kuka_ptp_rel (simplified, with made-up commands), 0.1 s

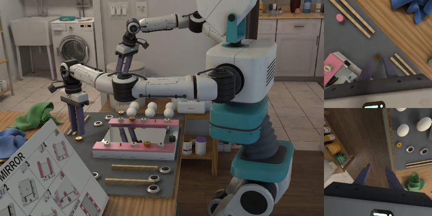R joints 117 13 -125 54 -64 70 38, 673 -153 174, 32 -2 -95, 7 100 0, 56. L joints 88 24 -81 44 83 -95 -89, 628 270 56, 0 0 -100, 95 -31 0, 38. Torso joints 296. Base. Camera -273 1343 651, 41 -84 -35, -90 -43 -2

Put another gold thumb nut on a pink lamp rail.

L: PTP_REL {A1 -0.95, A2 -0.03, A3 0.01, A4 -0.16, A5 -0.33, A6 0.91, A7 -0.15}
